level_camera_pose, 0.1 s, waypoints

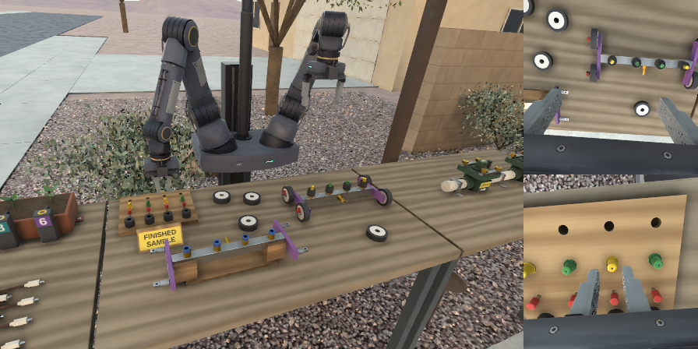R -314 572 908, 0 100 0, 93 0 37, 25. L 207 234 964, 0 100 0, 94 0 35, 110. Base. Camera 641, 3 47 88, 100 -6 0
R421643477500600500593500537025 L552558491500600500594500535110 B500500500

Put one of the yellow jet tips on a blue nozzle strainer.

R422644477500600500593500537025 B501500500
